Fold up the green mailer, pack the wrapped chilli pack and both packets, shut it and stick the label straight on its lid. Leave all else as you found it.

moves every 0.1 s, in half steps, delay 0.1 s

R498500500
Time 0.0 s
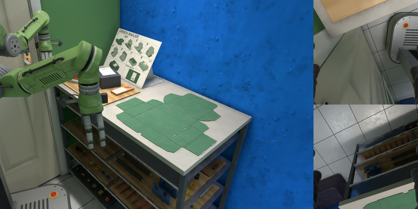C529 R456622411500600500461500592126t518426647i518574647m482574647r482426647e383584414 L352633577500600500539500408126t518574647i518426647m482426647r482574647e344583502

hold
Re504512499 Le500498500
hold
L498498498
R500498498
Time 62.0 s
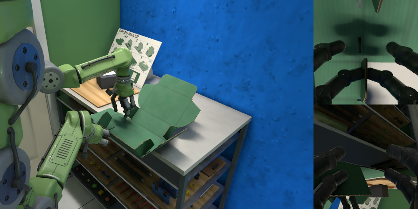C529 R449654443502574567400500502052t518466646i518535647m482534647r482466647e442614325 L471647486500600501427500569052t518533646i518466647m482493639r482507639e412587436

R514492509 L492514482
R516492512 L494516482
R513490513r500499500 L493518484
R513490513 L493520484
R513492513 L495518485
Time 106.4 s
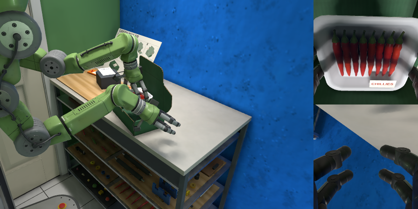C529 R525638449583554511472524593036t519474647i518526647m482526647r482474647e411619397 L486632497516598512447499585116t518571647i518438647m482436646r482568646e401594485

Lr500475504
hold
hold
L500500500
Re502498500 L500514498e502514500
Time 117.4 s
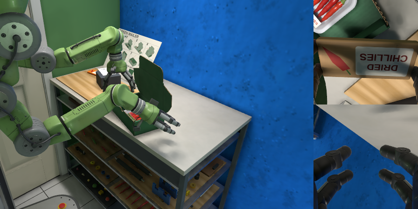C529 R524637449583554511472524593036t519474647i518526647m482526647r482474647e412619397 L464633517511599500401510513124t518573646i518433648m482432648r482572646e387592493

L553488428503550505500
L551496435502554509500
L549504443502556509500
L549506455503558507500
L546508467503560507500
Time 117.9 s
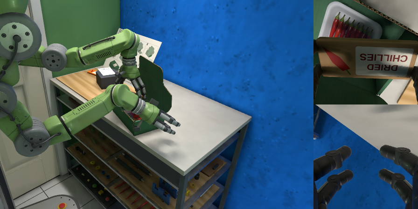C529 R525638449583554511472524593036t519474647i518526647m482526647r482474647e411619397 L478633500503600499419503559124t518573646i518433648m482432648r482572646e401588489

L541502480502556502500
L532496486500546500500
L516496493500526498500
hold
L498498502
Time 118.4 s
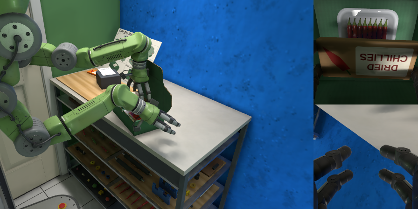C529 R525638449583554511472524593036t519474647i518526647m482526647r482474647e411619397 L487633496500600500447500585124t518573646i518433648m482432648r482572646e412586488

hold
L498502502
L498522502t500493502i500516503r500477505
L497544503
L498556502
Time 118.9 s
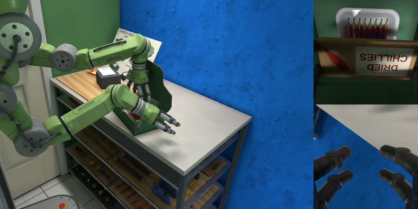C529 R525638449583554511472524593036t519474647i518526647m482526647r482474647e411619397 L487637496500600500447500585124t518573646i518433648m482432648r482572646e411588488

L496556501
L496550499
L498542500
L498532500
L498522502
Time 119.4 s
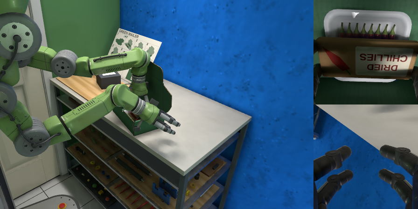C529 R525637449583554511472524593036t519474647i518526647m482526647r482474647e411619397 L487650496500600500447500585124t518573646i518433648m482432648r482572646e410594488

L496512499
hold
L498498500
hold
Lt500495502i500512503m500512503r500482505
Lt500498501i500504501m500504501r500494502
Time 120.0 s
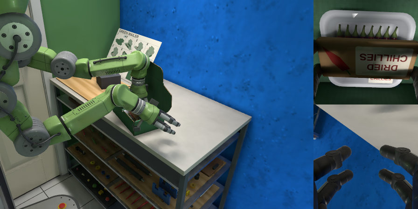C529 R525638449583554511472524593036t519474647i518526647m482526647r482474647e411619397 L487653496500600500447500585124t518573646i518433648m482432648r482572646e410595488

Lt500501500i500499500m500499500r500501500
Lt500501500i500499500m500499500r500501500
Lt500502500i500499500m500499500r500501500
Lt500502500i500499501m500499501r500501501
L498494500t500504498i500494498m500495498r500504498
L498480500t500508495i500488495m500489495r500509495
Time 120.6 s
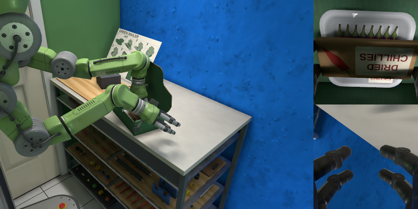C529 R525638449583554511472524593036t519474647i518526647m482526647r482474647e411619397 L487653496500600500447500585126t518576646i518429647m482429647r482575646e410595488

L498462500i500489494m500489494r500508495
Re502498500 L498438500e508484502
L498424500r500502499e512476503
Re502500500 L498446502
hold
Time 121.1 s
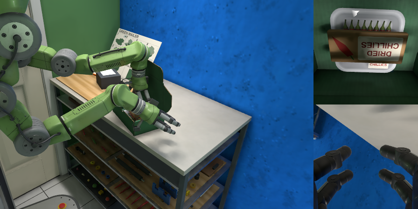C529 R525637449583554511472524593036t519474647i518526647m482526647r482474647e411618397 L487641496501600500447500585126t518584641i518418641m482417641r482584641e411592488

L496500499t500499501
hold
L493498503500498500500t500495503i500502501m500503502r500496502
L475488519500484500500t500490506i500507505m500508505r500491506
L453478539500470500500t500488504i500511505m500512505r500487505
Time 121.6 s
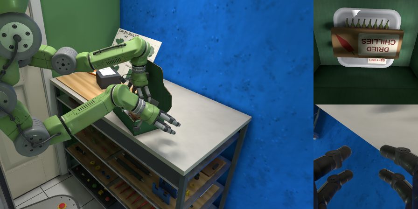C529 R525638449583554511472524593036t519474647i518526647m482526647r482474647e411619397 L486638497500600500447500585126t518583642i518417641m482417641r482583641e411591488

L432476559500458498500t500490503i500512505m500513504r500487504
L420478577501452496500t500493501i500512502m500511502r500488501
L419484589501452494500t500498500i500511500m500511500r500489500
L422488595502454492500t500498500i500511500m500512500r500489500
L427492599502454492500t500496500i500511500m500511500r500488500
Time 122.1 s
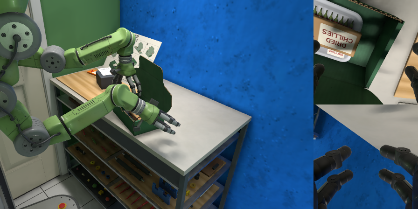C529 R524637449583554511472524593036t519474647i518526647m482526647r482474647e411619397 L470633513504600501420503559117t518568647i518435647m482435647r482564647e396592492

L431492601501452494500t500490500i500512500m500512500r500488500
Re502498500 L434494604499452494500t500490500i500512500m500512500r500489500e470508524
L436494605499454494500t500490500i500505500m500505500r500495500e476504527
L438494605497454497500t500491500i500505500m500504500r500496500e485496531
L440492608496454499500t500491500r500498500e494492538
